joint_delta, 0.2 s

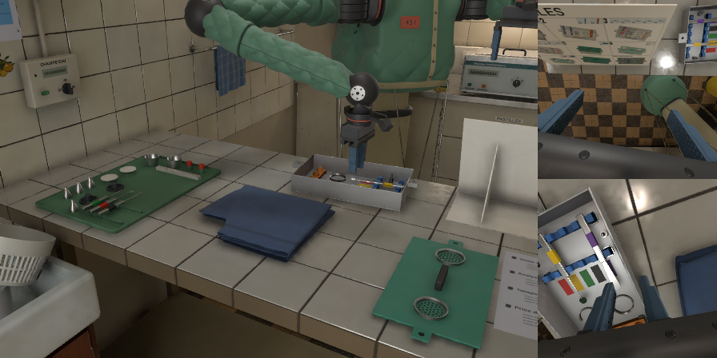R joints 90 71 -112 124 -104 71 11, 590 -382 113, 1 0 -100, 69 -73 0, 32. L joints 93 31 -82 114 -84 98 -150, 657 3 398, 0 0 -100, -81 -59 0, 110. Torso joints 855. Base. Camera 1707 -850 589, -90 18 -40, 20 98 0

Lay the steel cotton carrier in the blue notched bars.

R505560499483510498506500 L500501500500500500498500 T499 B500500500
